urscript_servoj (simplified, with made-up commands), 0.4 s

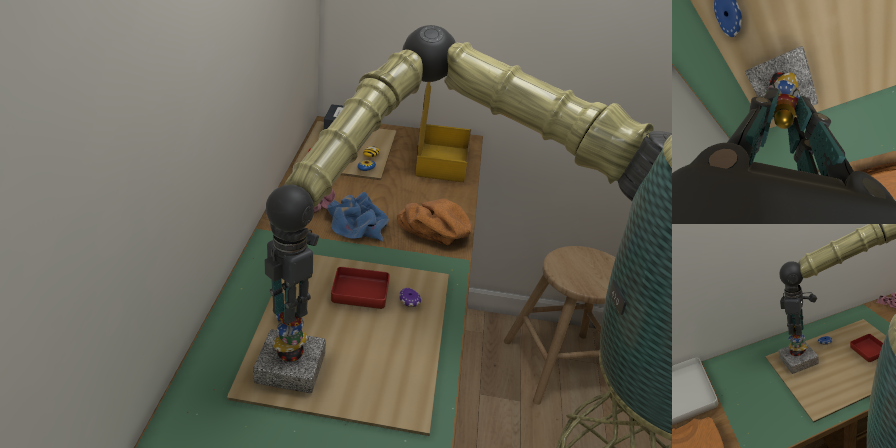R joints 106 40 60 102 99 69 -163, 753 -176 178, 0 0 -100, -64 77 0, 25. Torso joints 710. Camera 695 935 1112, -2 -83 -55, -100 0 3
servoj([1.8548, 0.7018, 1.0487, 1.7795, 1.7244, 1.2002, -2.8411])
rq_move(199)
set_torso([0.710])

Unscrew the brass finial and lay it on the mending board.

servoj([1.8443, 0.7048, 1.0630, 1.7783, 1.7178, 1.2093, -2.8710])
rq_move(169)
